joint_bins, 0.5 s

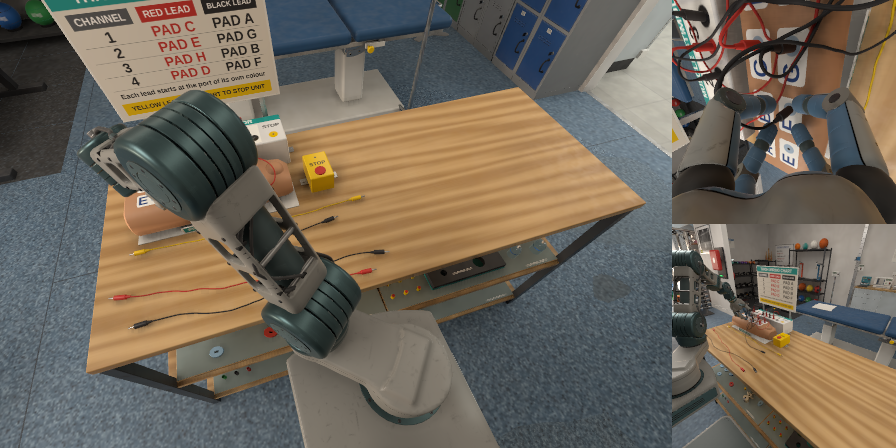R joints -48 8 20 108 23 25 -109, 607 339 945, 53 0 -85, -59 71 -38, 34, tips 0 -26 157, 27 0 158, 0 27 158, -25 0 158. Torso joints 565. Base. Head -18 56. Camera 8 141 1526, 53 -17 -83, -31 -95 0

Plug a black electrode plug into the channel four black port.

122 130 103 120 139 160 115 56 128 127 128 129 128 128 128 129 128 126 128 128 128 128 128 128 128 128
